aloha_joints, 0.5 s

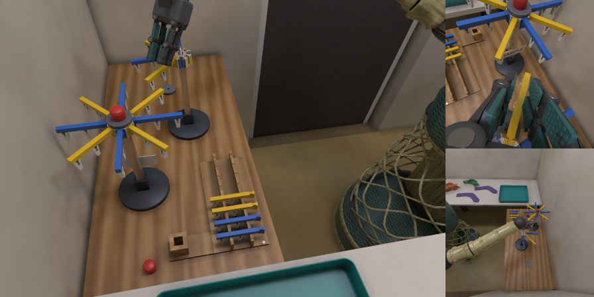R joints 122 52 59 78 122 54 -20, 948 -392 1050, 49 36 -79, 59 -81 0, 21. Torso joints 505. Base. Camera 1056 314 1497, -24 -60 -76, -93 37 0
[2.138, 0.900, 1.027, 1.353, 2.126, 0.945, -0.341, 0.19, 0.505, 0.000, 0.000, 0.000]

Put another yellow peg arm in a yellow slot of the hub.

[2.078, 0.788, 1.147, 1.319, 2.266, 1.254, -0.787, 0.19, 0.505, 0.000, 0.000, 0.000]
